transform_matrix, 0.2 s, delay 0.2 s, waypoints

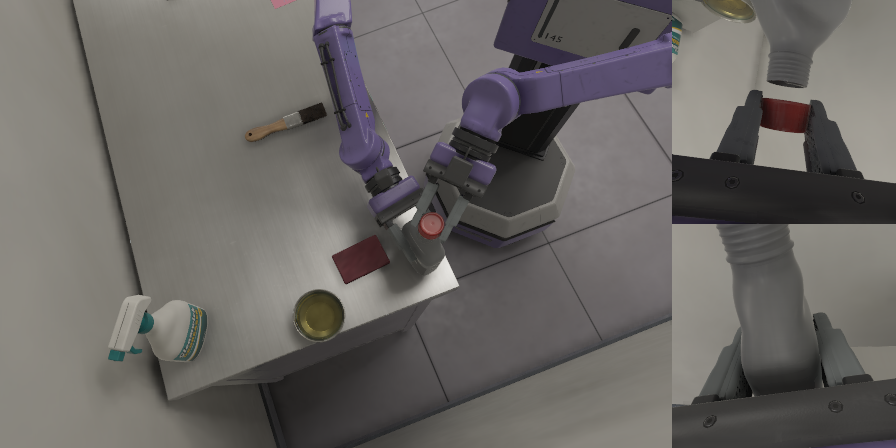R 619 -138 90, 56 81 -18, 82 -57 0, 51. L 616 -139 207, 86 -8 -50, 9 100 -1, 38. Camera 860 -130 927, -25 -20 -95, -41 91 -8
right matrix: 0.102 0.821 0.562 0.619 0.143 -0.571 0.809 -0.138 0.984 -0.002 -0.176 0.090; gripper: 0.051
left matrix: -0.503 0.089 0.860 0.616 0.036 0.996 -0.082 -0.139 -0.863 -0.010 -0.504 0.207; gripper: 0.038

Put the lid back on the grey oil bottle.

right matrix: 0.101 0.826 0.554 0.617 0.144 -0.564 0.813 -0.134 0.984 -0.002 -0.176 0.081; gripper: 0.041
left matrix: -0.499 0.070 0.864 0.615 0.029 0.997 -0.064 -0.140 -0.866 -0.007 -0.499 0.190; gripper: 0.029
